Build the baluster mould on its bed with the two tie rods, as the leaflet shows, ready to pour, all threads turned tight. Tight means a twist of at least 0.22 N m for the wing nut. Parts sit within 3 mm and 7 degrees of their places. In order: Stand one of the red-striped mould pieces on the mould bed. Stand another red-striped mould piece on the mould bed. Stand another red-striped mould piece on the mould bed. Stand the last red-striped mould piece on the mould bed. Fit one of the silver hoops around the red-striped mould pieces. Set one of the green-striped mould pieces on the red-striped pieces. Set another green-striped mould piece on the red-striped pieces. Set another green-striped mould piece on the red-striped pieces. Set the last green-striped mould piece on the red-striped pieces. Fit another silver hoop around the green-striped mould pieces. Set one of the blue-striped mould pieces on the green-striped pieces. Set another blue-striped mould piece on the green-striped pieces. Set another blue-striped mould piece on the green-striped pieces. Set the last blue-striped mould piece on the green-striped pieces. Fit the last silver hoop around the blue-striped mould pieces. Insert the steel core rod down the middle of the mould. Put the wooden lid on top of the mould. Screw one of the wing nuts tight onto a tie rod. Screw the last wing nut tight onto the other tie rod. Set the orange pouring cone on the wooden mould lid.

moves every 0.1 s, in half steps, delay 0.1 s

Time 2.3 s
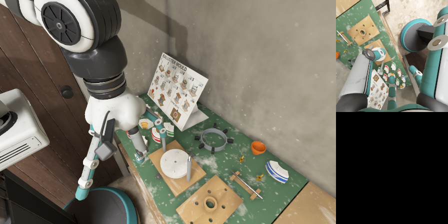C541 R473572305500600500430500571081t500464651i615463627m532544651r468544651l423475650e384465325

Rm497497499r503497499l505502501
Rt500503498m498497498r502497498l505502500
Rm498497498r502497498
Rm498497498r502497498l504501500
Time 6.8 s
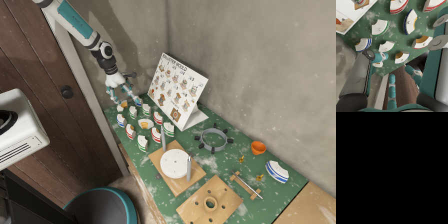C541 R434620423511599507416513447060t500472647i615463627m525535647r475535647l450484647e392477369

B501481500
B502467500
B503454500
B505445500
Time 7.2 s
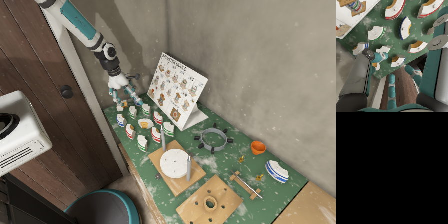C541 R441620417511599506416513447060t500472647i615463627m525535647r475535647l450484647e397477364

B505440500
B505438500
B504439500
B504443501
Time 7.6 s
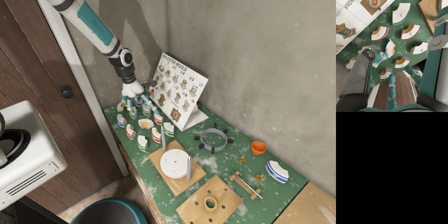C541 R461620400511599507416513447060t500472647i615463627m525535647r475535647l450484647e416477348

B504450500
B503460500
B502473500
B501487500
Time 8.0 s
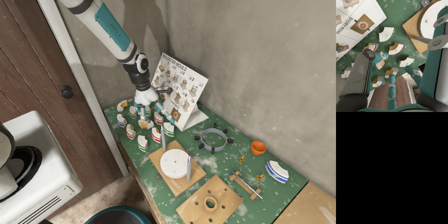C541 R476620386511599507416513447060t500472647i615463627m525535647r475535647l450484647e432477333

hold
hold
hold
hold
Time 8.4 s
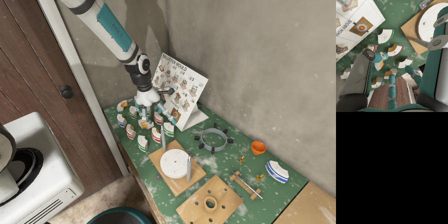C541 R476620386511599507416513447060t500472647i615463627m525535647r475535647l450484647e435477331

hold
R501500496 B500500500
R499512497e500514500
R498528499e500530500
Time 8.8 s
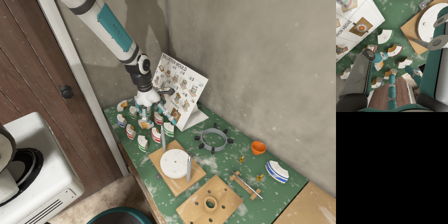C541 R477621385511599507416513447060t500472647i615463627m525535647r475535647l450484647e435477331

R499542497e501544503
R501548498e504546505
R501548498e504546505
R499540497e502542501
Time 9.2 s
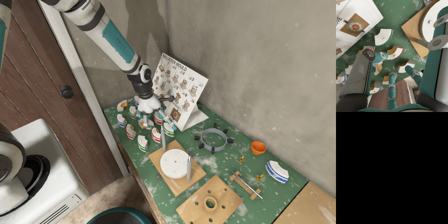C541 R477631386511599506416513447060t500472647i615463627m525535647r475535647l450484647e435485332

R499528497e496536495
R499512497e496522492
hold
hold
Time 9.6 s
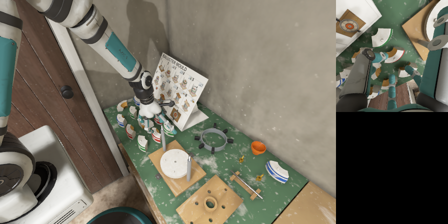C541 R476636386511599507416513447060t500472647i615463627m525535647r475535647l450484647e435492331

hold
hold
hold
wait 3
R499502497
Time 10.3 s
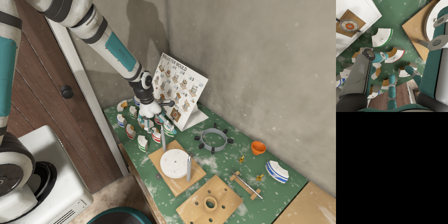C541 R476636386511599507416513447060t500472647i615463627m525535647r475535647l450484647e435492331

R499506497
R499518497
R499528497
R499540497
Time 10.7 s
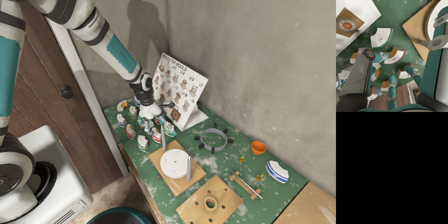C541 R476639386511599507416513447060t500472647i615463627m525535647r475535647l450484647e436493332

R499548497
R499550497
R499548497
R499542497
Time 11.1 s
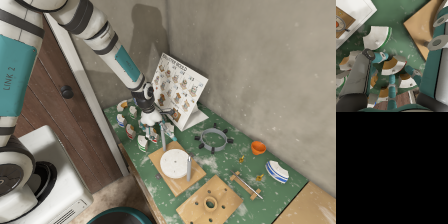C541 R476649386511599506416513447061t500472647i615463627m525535647r474535646l450484647e440498338

R502544497501500498500r501499502
R507544497r503495502
R511538495r504495502
R515534495r504495502
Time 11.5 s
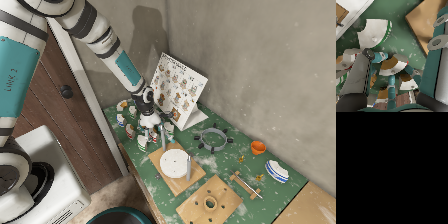C541 R474652386508599508416511447056t500472647i615463627m526535647r479529637l450484647e442501341

Rr504495502
Rr506496502
Rr507497502
Rr507499502
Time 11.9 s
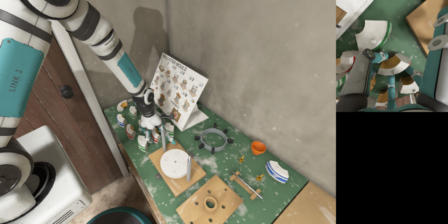C541 R475654386509599507416512447049t500472647i615463627m526535647r484520630l450484647e442502342

Rr506503503
Rt500509501m496494501r499505499
Rt500506502
Rm495494500r495508505
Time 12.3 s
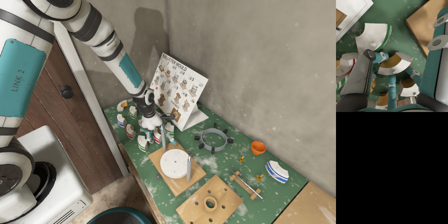C541 R476655386511599507416513447044t500474648i615463627m524533647r487519627l450484647e442502342

Rm496495499r495506505
Rm494492498r497504504
Rm494491497r498503504
Rt500504499m494491497r500501503
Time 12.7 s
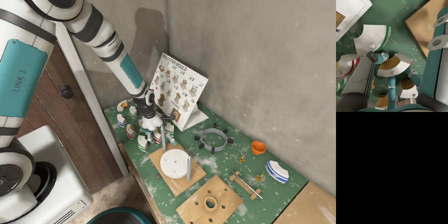C541 R476655385511599507416513447042t500474650i615463627m521528647r484520625l450484647e443503342

hold
hold
hold
R501496498
R501482498
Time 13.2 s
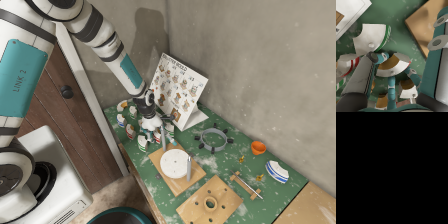C541 R476655385511599507416513447040t500474650i615463627m520526647r484519624l450484647e443503342

R501452498
R499422497m502503501r501500503
R501400496m504505501r502499502
R502390494500506500500m505506501r502497502
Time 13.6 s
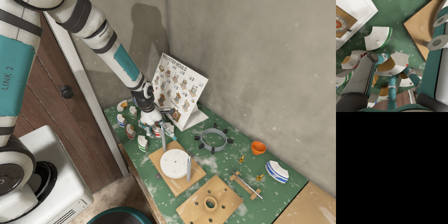C541 R476644386511599507416513447040t500475650i615463627m519526647r484522630l450484647e439497337

R508388488499522502500m502502501r502496502
R515392481498538503500m499499500r500496502
R523398472498556506500m498497499r499497502
R529410464498572506500
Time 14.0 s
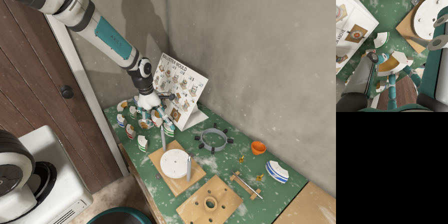C541 R478621383511599504407512465042t500475650i615463627m521529647r484522634l450484647e430487323

R532438462498578506500
R532466462498578506500
R532488462500578507500
R532496462501578506500
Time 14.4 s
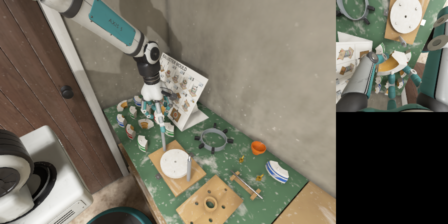C541 R485609375507600498402507521042t500475650i615463627m520528647r483522635l450484647e428484316

R532498459501580506500
R530498458501580506500
R530500458504578505500m499498500r498507504
R531500460505578503500r500503503
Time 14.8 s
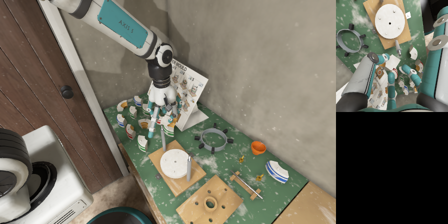C541 R491609367501600497430503572039t500477649i615463627m520527646r483520635l450484647e431484314

R529500459505578503500r502500502
R529502459505578503500r503496501
R528514461504576501500r503497502
R527532463504572501500r501498502
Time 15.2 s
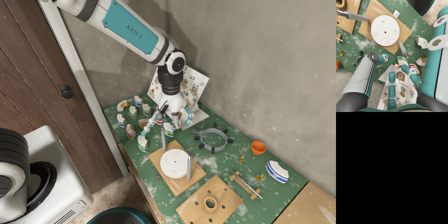C541 R498610359498600502481498598038t500478649i615463627m519526647r484522638l450484647e434484311

R521560471504556501500r500500502
R514586478503538499500r499501503
R505602489501520498500
R501604496r499502503
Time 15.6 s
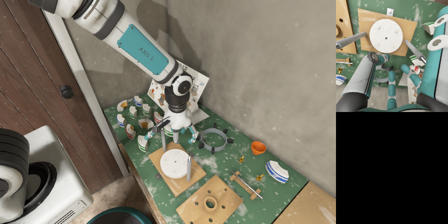C541 R502625354499600505518496598038t500478649i615463627m519526647r484522642l450484647e441487313

R499598497500500500500r498502503
R499586497r498503503
R499558497r498503503
R498528499
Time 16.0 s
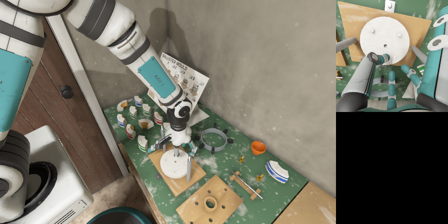C541 R502645353499600504519496598041t500478649i615463627m519526647r482525645l450484647e454497320

R498508499
hold
hold
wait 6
R498500499
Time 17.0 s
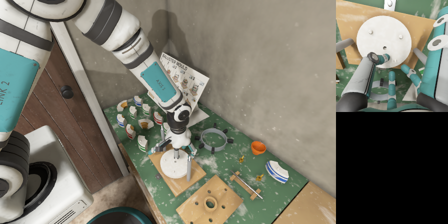C541 R502647354499600504519496598042t500478649i615463627m519526647r481526647l450484647e456499322

hold
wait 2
Rt500493498i499500501r496506500l508502501
Ri489504509
Rt500493498r496506500l508503500
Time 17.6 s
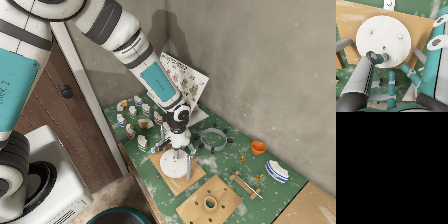C541 R502647354499600504519496598046t500474648i614463628m519526647r479529647l453485647e456499322

Rt500490499i489504509l509503500
Rt500488500i488504508l509503499
Rt500487500i488504507l509503499
Rt500485500i488504507l507502499
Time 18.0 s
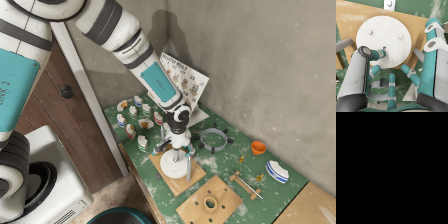C541 R502647354499600504519496598058t500462647i599468640m519526647r476533647l463488647e456499322

Rt500487500i488504506
Ri487504506
Ri487504505
Ri487504504
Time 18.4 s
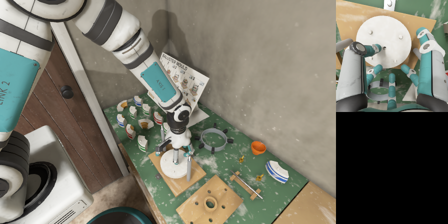C541 R502647354499600504519496598068t500448647i584473647m519526647r476533647l468490646e456499322

Ri487504504
R498496499i487504503
R498492499i487504502
R499486497i487504502
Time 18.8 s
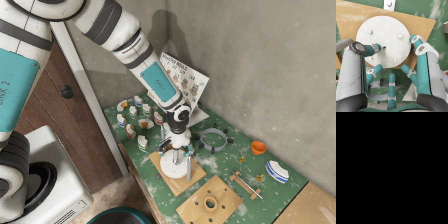C541 R502647354499600504519496598068t500447647i568478652m519526647r476533647l469490646e456499322

R499468497i487504501
R499448497i487504501
R498432499i487504500
R498426499i489504499
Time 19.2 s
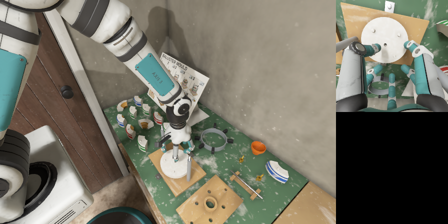C541 R502639354499600505519496598068t500447647i553483653m519526647r476533647l469490646e452495319

R500424500i492503499
R502424504504498501500i494502499
R502424518512496503500i495502498
R503428535520492506500
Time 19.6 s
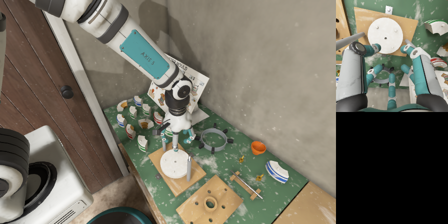C541 R502623355499600507518493598068t500447647i543486652m519526647r476533647l469490646e443488314

R506438552528488509500i496501498
R509454563534486510500i496501498
R510484569538486511500i496501498
R509514570540486512500i496501498
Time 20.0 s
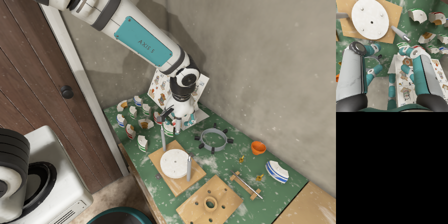C541 R503611367492596527511474596068t500447647i538488649m519526647r476533647l469490646e440486311

R507540569537486513500i496501498
R508558565534488513500i497501498
R507570555530490513500
R506574542525492509500
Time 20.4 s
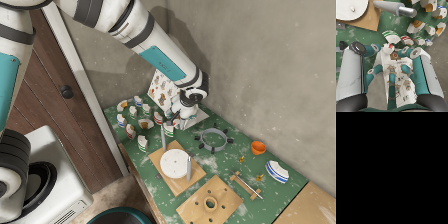C541 R505620383479585549505451587068t500447647i533489647m519526647r476533647l469490646e452494316

R502570523516494505500
R499560509508498503500
R497540501
R497522498
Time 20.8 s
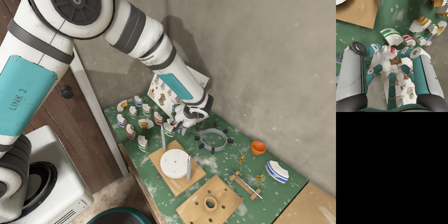C541 R505634388474578556505443582068t500447647i533489647m519526647r476533647l469490646e464505322

R498508496
hold
hold
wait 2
R502500501
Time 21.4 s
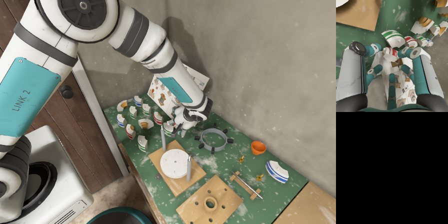C541 R505636388474578556505443582068t500447647i533489646m519526647r476533647l469490646e465507322

R503502502500498500500
R501508506
R499514509
R494520513
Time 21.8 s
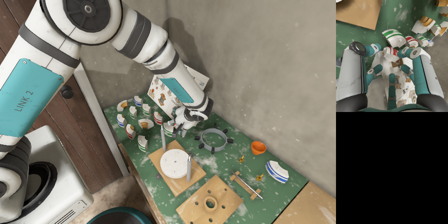C541 R506637389474578556504443582068t500447647i533489646m519526647r476533647l469490646e466508323

R492524516
R491524518
R490524515
R491522513
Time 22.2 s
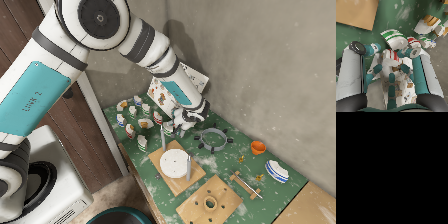C541 R504642393474578556504443582068t500447647i533489646m519526647r476533647l469490646e467511326

R492518512
R496510507
R498504503
hold
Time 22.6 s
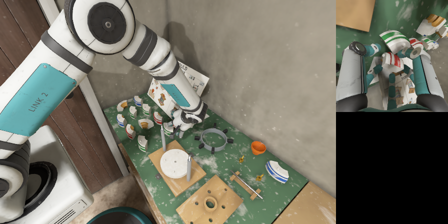C541 R503646395474579556504443582068t500447647i533489646m519526647r476533647l469490646e468514329

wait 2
Ri495502501m497495501l505502501
hold
Ri495502501m496495500l505502501
Ri493502500m496495499l505502501
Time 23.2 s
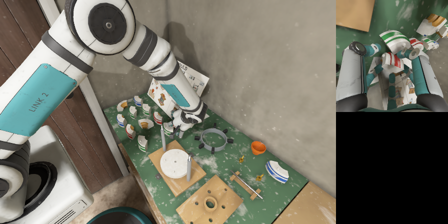C541 R503646396474578556504443582066t500447647i530490647m517523648r476533647l472491647e468514329

Ri493502499l505502501
Ri494502499l506502500
Ri491503497m498497499l507502499
Ri491503497m498495499l508502499
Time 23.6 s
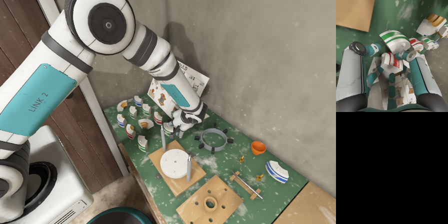C541 R503646396474578556504443582063t500447647i525492648m514520647r476533647l476492649e468514329

Ri490503496m498494498l509502498
Ri489503495m498493498
Ri488504495m497492497
Rm497491496
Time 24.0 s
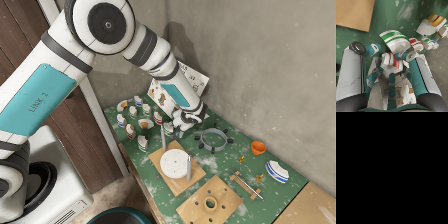C541 R503646395474578556504443582062t500447647i524492648m513519647r476533647l476493650e468514329

R498498499
R501494498
R503490499
R503486499
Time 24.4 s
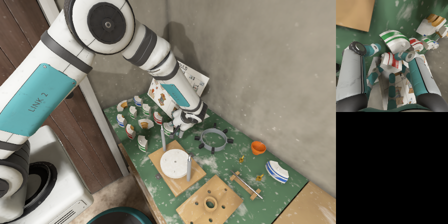C541 R503646395474579556504443582061t500447647i523491647m513518647r476533647l475493651e468514329

R498480499499498497500
R495462497493496496500
R489446495486494493500
R479440491476488486500
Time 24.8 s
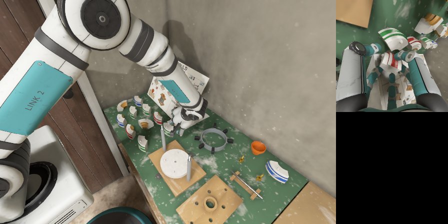C541 R503641395474580554502444583061t500447647i523491647m512517647r476533647l475492651e466511328

R474444488464482479500
R470460487457480474500
R468480486457480471500
R468492486458478470500
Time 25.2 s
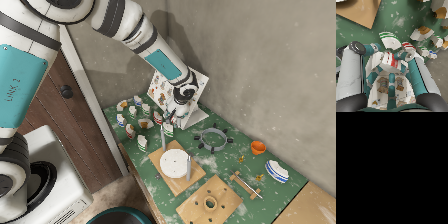C541 R498631393482593531486466593061t500447647i523491647m512517647r476533647l475492651e454500328

R468496486457478467500
R467498485458478465500
R465498484461478465500
R465498484462478463500
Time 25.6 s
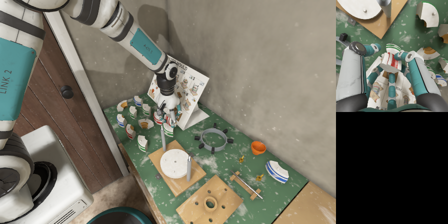C541 R492630389502600500467501594061t500447647i522491647m512517647r476533647l475492651e443497333

R465502484464478460500
R467506485465478458500
R466512482467478459500
R466528482469478456500
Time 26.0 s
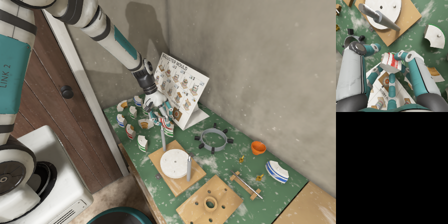C541 R486631386532592477458536583061t500447647i522491647m512517647r476533647l475492651e433497340

R469546482472478455500
R470558483477480459500
R474558485481484464500
R483540489488488475500
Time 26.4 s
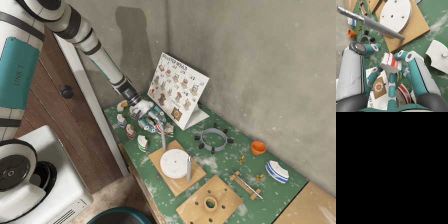C541 R480639382563571467462565566061t500447647i522491647m512517647r476533647l475493651e426506354

R490522493494494487500
hold
hold
R502498497500500500500
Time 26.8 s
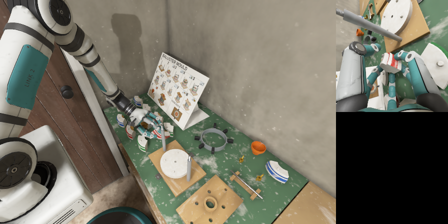C541 R477645381573560467467573560061t500447647i522491647m512517647r476533647l475493651e423514362

hold
R499498497
hold
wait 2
R499502497
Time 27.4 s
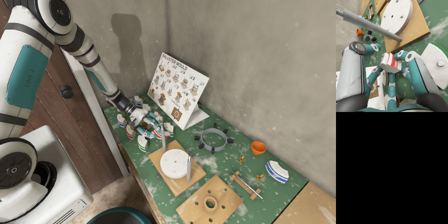C541 R477645381573560467467573560061t500447647i522491647m512517647r476533647l475493651e423514362

R499506497
R499508497
R501510498
R501510498
